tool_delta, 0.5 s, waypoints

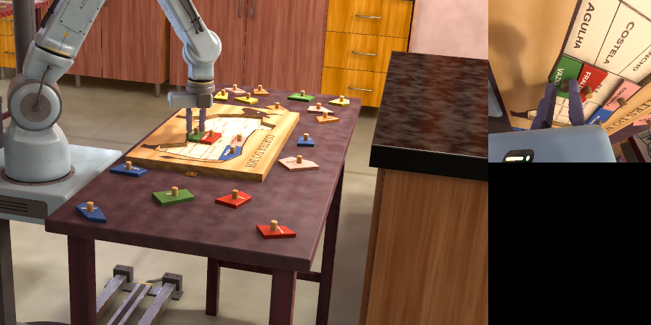R -83 535 1691, 0 100 1, 96 0 29, 20. Base. Camera 575, 2 35 94, 100 -5 0

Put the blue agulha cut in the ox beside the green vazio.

R470470456500500499500
